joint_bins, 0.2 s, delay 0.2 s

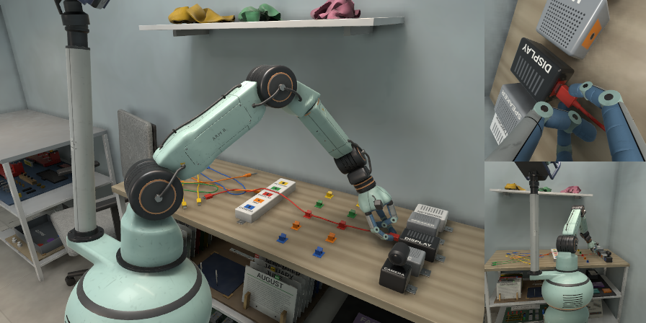R joints 29 43 87 -53 35 -76, 463 -424 34, -1 -59 -81, -1 81 -59, 25, tips 0 28 102, 16 5 145, -15 6 145. Torso joints 228. Base. Camera -478 -604 622, 73 57 -37, 60 -80 -3

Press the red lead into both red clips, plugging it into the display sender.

127 131 122 133 136 128 17 128 128 128 128 128 128 128 128 128 128 128 128 128
